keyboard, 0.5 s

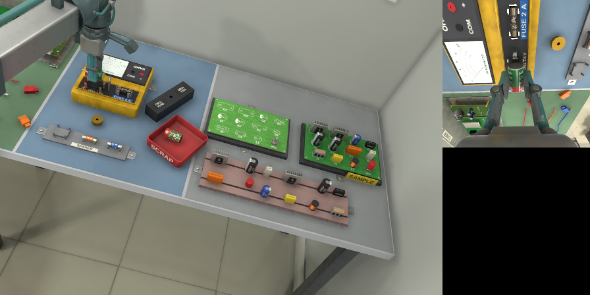R -153 804 872, 0 100 1, -16 1 -99, 23. Camera 895, 18 75 64, 97 -23 0

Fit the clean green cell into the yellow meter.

> a1 f8 x23
